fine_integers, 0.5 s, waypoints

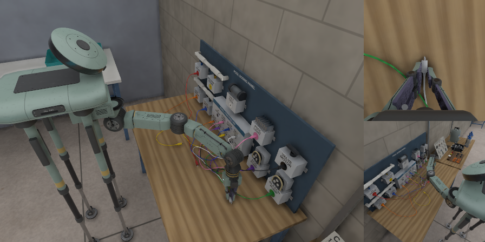R 691 -534 22, -4 -17 -98, -98 20 0, 12. Base. Camera 227 -1086 1072, 27 73 -63, 94 -35 0
69093,-53438,2234,18937,-23269,1637,1228,0,0,0

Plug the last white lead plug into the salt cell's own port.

64831,-51500,9378,20144,-22266,1715,0,19,5,-1
